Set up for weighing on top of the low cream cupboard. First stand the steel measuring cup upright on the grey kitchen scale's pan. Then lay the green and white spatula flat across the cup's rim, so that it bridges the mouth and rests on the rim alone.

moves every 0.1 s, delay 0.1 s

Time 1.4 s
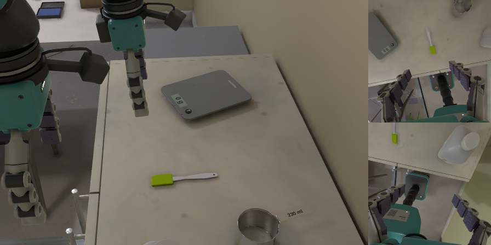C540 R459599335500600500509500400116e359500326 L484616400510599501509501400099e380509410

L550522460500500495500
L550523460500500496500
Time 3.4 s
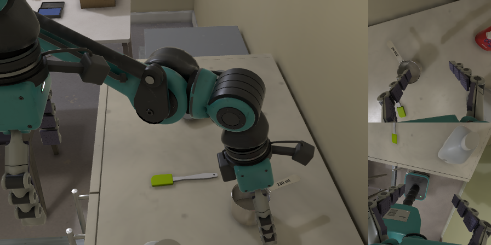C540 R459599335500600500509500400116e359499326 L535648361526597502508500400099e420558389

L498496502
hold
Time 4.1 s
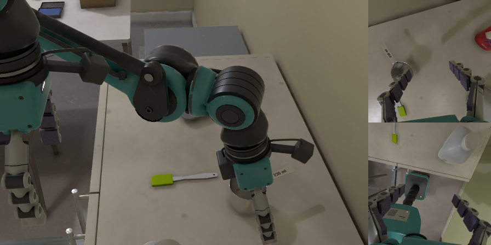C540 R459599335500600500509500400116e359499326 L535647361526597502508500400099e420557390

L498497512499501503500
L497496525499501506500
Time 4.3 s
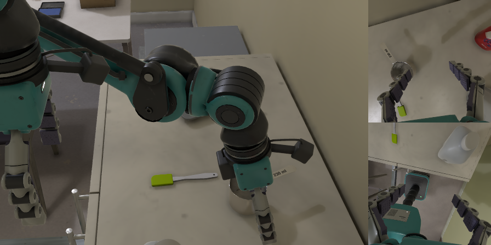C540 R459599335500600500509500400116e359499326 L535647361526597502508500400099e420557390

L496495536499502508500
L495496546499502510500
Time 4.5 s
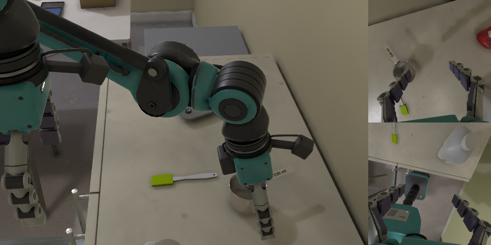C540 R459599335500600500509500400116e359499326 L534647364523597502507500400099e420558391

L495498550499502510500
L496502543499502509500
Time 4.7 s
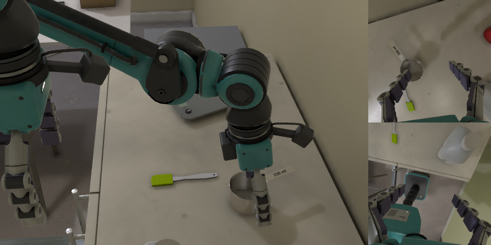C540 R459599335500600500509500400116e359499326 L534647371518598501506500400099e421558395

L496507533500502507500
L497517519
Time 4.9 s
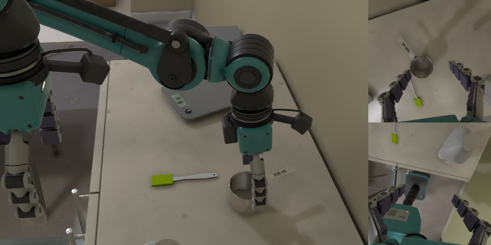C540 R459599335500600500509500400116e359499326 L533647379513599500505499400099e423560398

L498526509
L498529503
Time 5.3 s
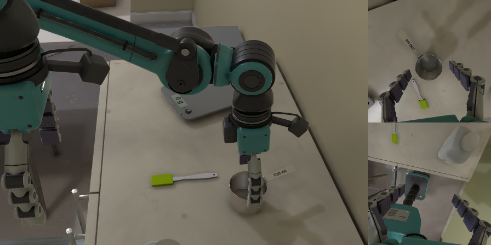C540 R459599335500600500509500400116e359499326 L533654383509600500504500400099e425565400

L499510501
L498504501
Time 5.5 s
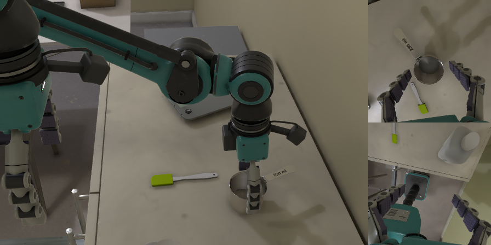C540 R459599335500600500509500400116e359499326 L533658383509600500504500400099e425567400

hold
hold
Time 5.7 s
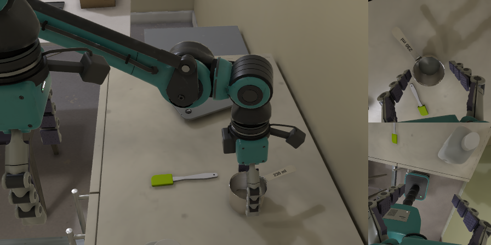C540 R459599335500600500509500400116e359499326 L533660383509600500504500400099e425568400

hold
L499498500500500500460
L499498500500500500460
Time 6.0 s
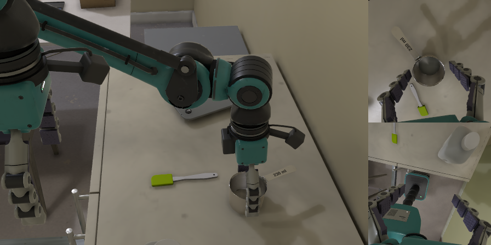C540 R459599335500600500509500400116e359499326 L533660383509600500504500400099e425568400

L499498500500500500460
L499498501500500500460
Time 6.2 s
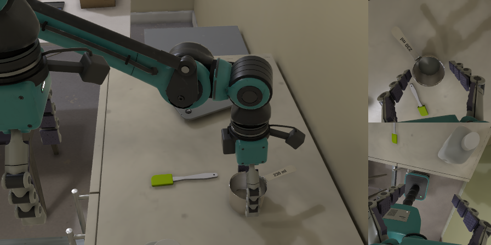C540 R459599335500600500509500400116e359499326 L533660383509600500504500400095e425568400

L499498501500500500460
L499498501500500500490
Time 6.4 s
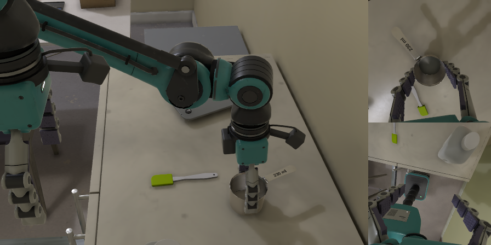C540 R459599335500600500509500400116e359499326 L533660383509600500504500400070e425568400

L499498501500500500490
L499498501500500500490
hold
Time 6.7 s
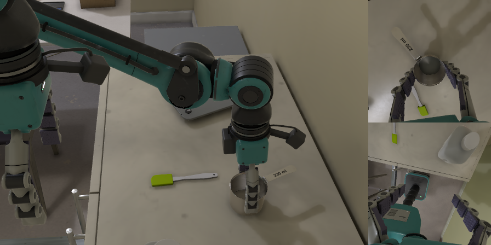C540 R459599335500600500509500400116e359499326 L533660383509600500504500400070e426569400

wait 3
L498493501
L498486503
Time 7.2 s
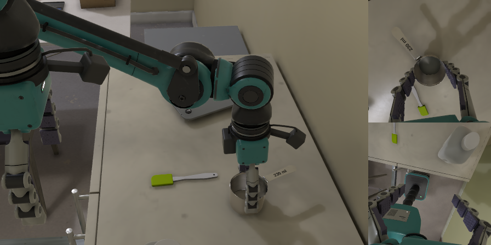C540 R459599335500600500509500400116e359499326 L533660384508600500504500400070e426569400

L496477514
L495471528499499500500
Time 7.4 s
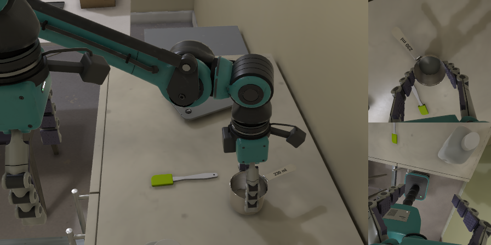C540 R459599335500600500509500400116e359499326 L533658384508600500504500400070e425568400

L493471543
L491474554499498500500
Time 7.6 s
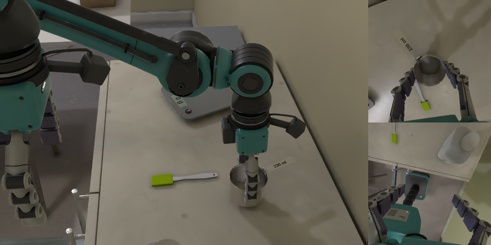C540 R459599335500600500509500400116e359499326 L532654387509600500504500400070e424563402

L490480561
L490484563500498500500
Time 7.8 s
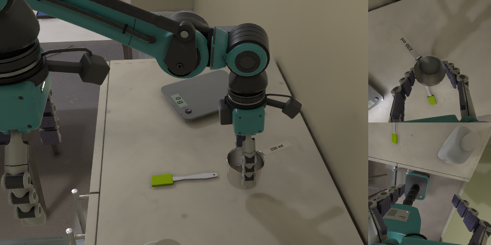C540 R459599335500600500509500400116e359499326 L531650395509600500505499400070e423558406

L490487564
L490489564501498500500
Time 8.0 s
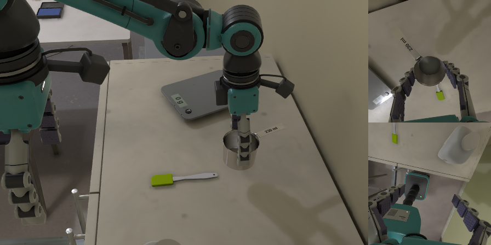C540 R459599335500600500509500400116e359499326 L530648405509600499506499400070e422554410

L490491565
L489493565501498500500
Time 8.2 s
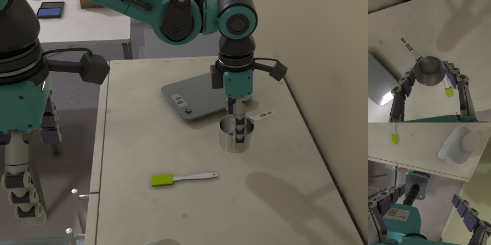C540 R459599335500600500509500400116e359499326 L528646416509600499507499400070e421551415

L489494565
L489496565500498500500
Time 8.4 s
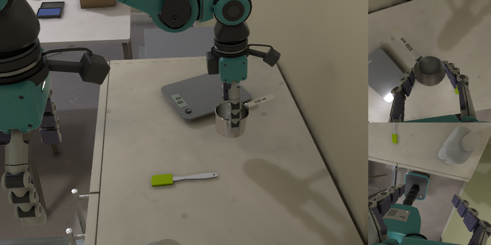C540 R459599335500600500509500400116e359499326 L527645426509600500508499400070e420549419

L490498565500498500500
L490500565
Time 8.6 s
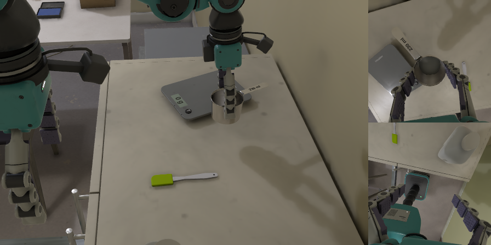C540 R459599335500600500509500400116e359499326 L525644437509600500508499400070e419548424

L490502565501498500500
L490504563501498500500
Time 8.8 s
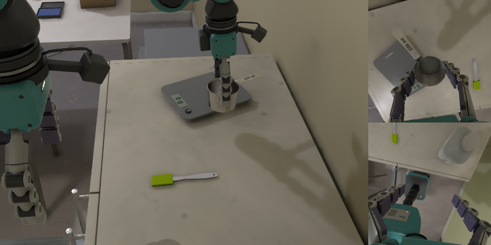C540 R459599335500600500509500400116e359499326 L523645448509600500509499400070e418549429

L491507557501498500500
L492509548
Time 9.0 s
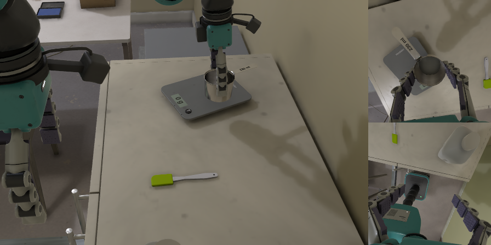C540 R459599335500600500509500400116e359499326 L522646458508600500511499401070e418550434

L494511533500498500500
L496510520
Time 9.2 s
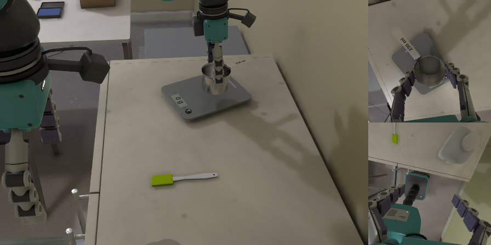C540 R459599336500600500509500400116e359499326 L521647467508600500511499401070e418552437

L497506509
hold
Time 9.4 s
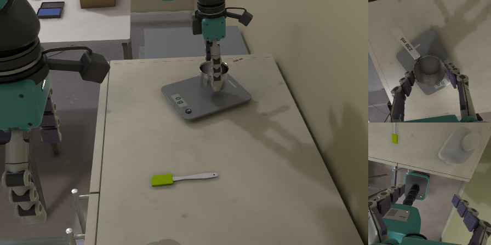C540 R459599336500600500509500400116e359499326 L520649472508600500512499401070e418554440

hold
L499498499
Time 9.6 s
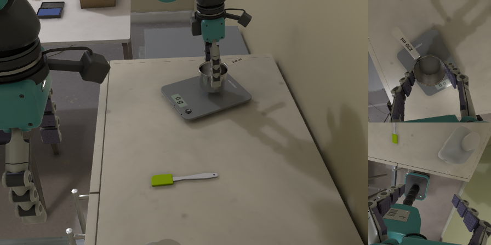C540 R459599336500600500509500400116e359499326 L520650472508600500513499401070e418555440

hold
hold
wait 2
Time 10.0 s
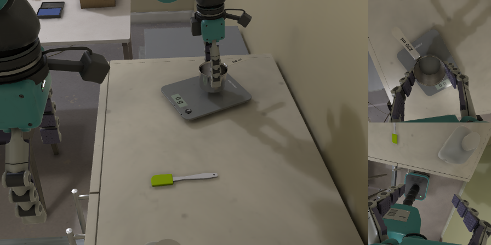C540 R459599336500600500509500400116e359499326 L520650472508600500513499401070e418555440

L499498498
L499498497
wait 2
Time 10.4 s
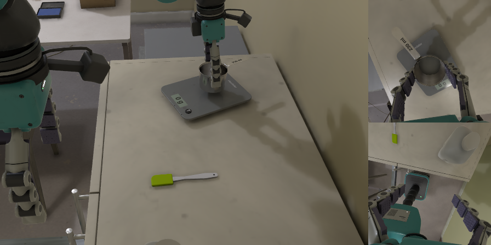C540 R459599336500600500509500400116e359499326 L520651472508600500513499401070e418555440

hold
hold
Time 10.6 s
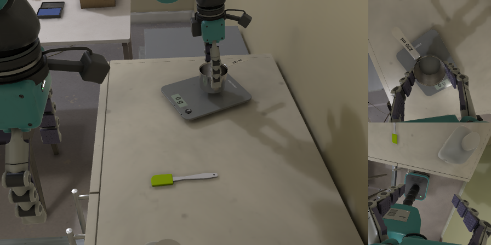C540 R459599335500600500509500400116e359499326 L520651472508600500513499401070e418555440

L499503500501500499500
L500507501
L500510501
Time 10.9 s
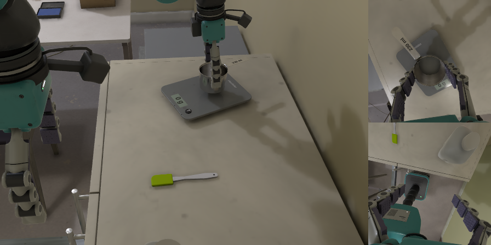C540 R459599335500600500509500400116e359499326 L520651472508600500513499401070e418555440

L500509500501500500500
L499507500
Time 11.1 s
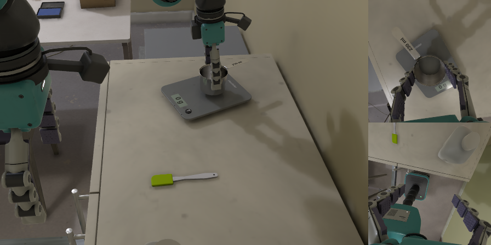C540 R459599335500600500509500400116e359499326 L520653472509600501513500401070e419556440

L499505499
hold
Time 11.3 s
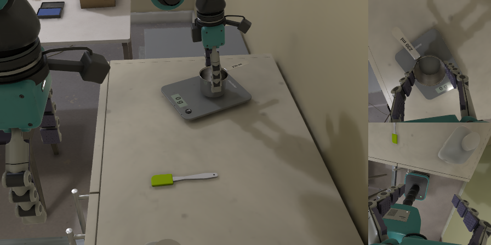C540 R459599336500600500509500400116e359499326 L520654472509600501513500401070e419557440

hold
hold
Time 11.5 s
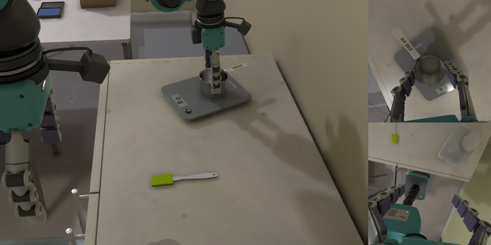C540 R459599335500600500509500400116e359499326 L520655472509600502513501401070e419557440

L499499499500500500529
hold
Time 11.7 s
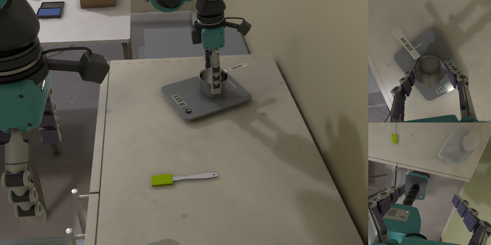C540 R459599335500600500509500400116e359499326 L520655472509600502513500401070e419557440

hold
hold
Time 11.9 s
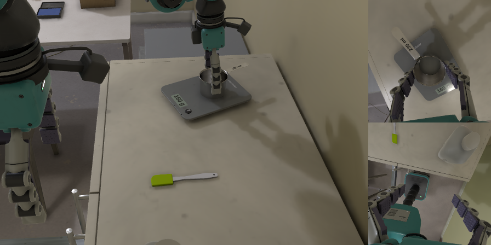C540 R459599335500600500509500400116e359499326 L520656472509600501513500401081e419557440

hold
hold
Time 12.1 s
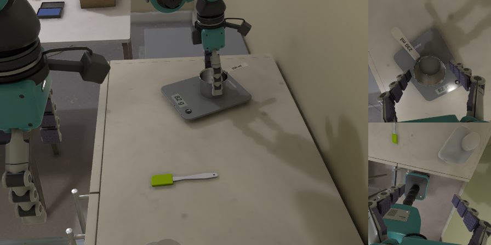C540 R459599335500600500509500400116e359499326 L520656472509600501513500401099e419557440

hold
L499498500
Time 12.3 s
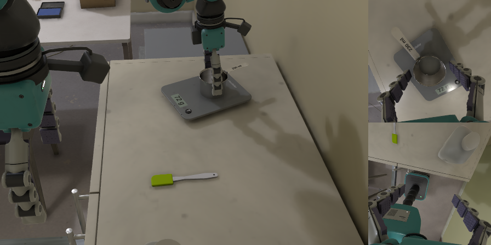C540 R459599335500600500509500400116e359499326 L520656472509600502513500401099e419557440

hold
hold
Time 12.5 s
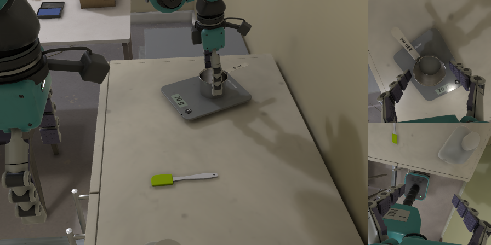C540 R459599335500600500509500400116e359499326 L520656472509600502513500401099e419557440

hold
L499492499
L498485498
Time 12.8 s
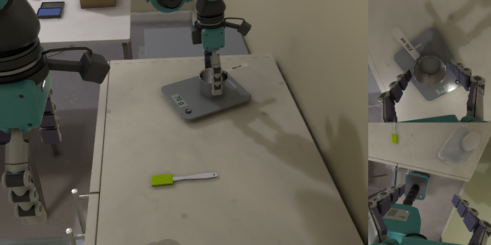C540 R459599335500600500509500400116e359499326 L520656472509600502513500401099e419557440

L497473493
L495465485
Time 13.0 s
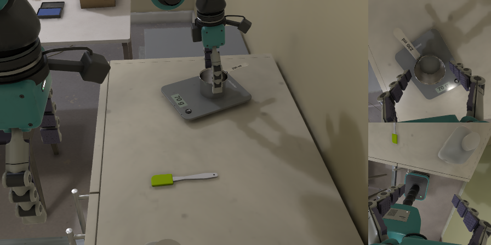C540 R459599336500600500509500400116e359499326 L520653472509600502513500401099e419556440

L491466469500500501500
L487475453500500501485
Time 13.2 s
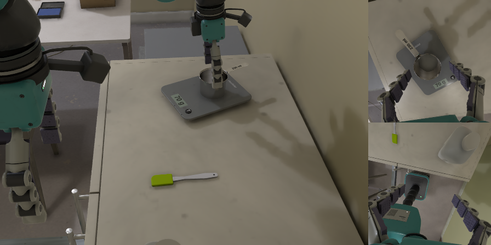C540 R459599336500600500509500400116e359499326 L519648470509600502513500401099e418553439

L484485441500500502500
L483492436500500502471
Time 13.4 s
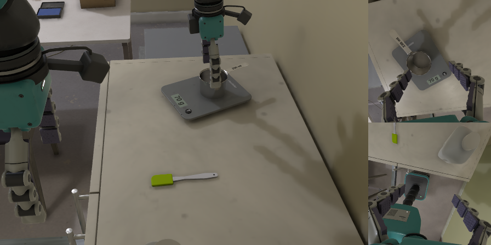C540 R459599336500600500509500400116e359499326 L517644462508600502513500401092e416547436

L483497435499499502500
L482500435499499502483
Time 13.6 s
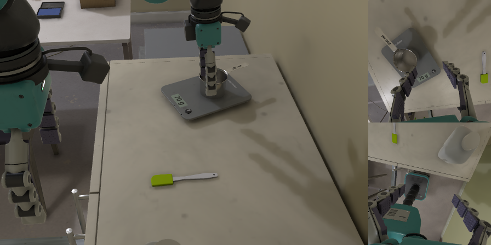C540 R459599335500600500509500400116e359499326 L515643451507600502513501401069e414542431

L482502435499499502500
L482504435499500503500
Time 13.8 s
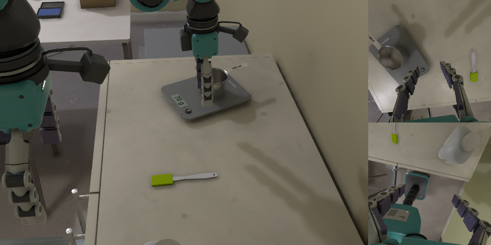C540 R459599335500600500509500400116e359499326 L512643441506600501514501401053e413539426

L482506436
L483509436499500502500
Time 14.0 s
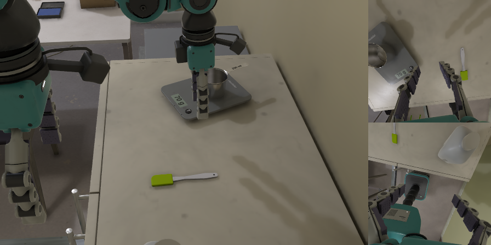C540 R459599335500600500509500400116e359499326 L510644430505600501514500401053e412536422

L483512437499499502500
L483515439499499502500
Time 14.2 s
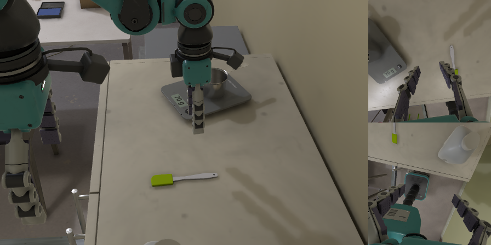C540 R459599335500600500509500400116e359499326 L507646419504600501514500401053e412535417

L485518446499499503500
L487520456
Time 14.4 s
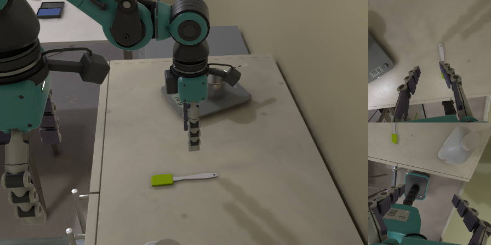C540 R459599335500600500509500400116e359499326 L505649409503600501514500401053e412535413

L491519470
L494516483500500501500
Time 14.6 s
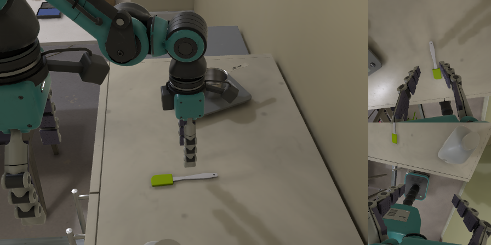C540 R459599335500600500509500400116e359499326 L503652402501600501515500401053e412536409

L497509493
hold
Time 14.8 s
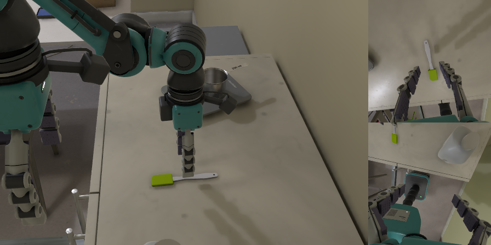C540 R459599335500600500509500400116e359499326 L502655399501600501515501401053e413538407

hold
L499499500
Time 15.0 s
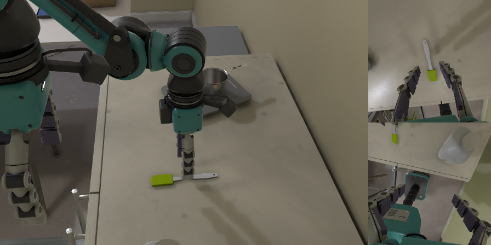C540 R459599335500600500509500400116e359499326 L502656399501600501515501401053e414539407

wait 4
L499499502
hold
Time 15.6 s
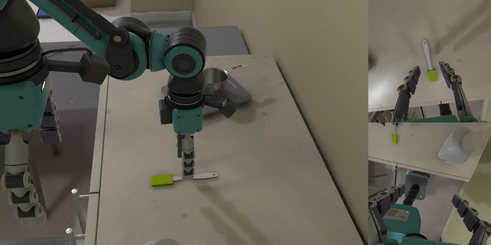C540 R459599335500600500509500400116e359499326 L502656399500600501515501401053e414539407

hold
hold
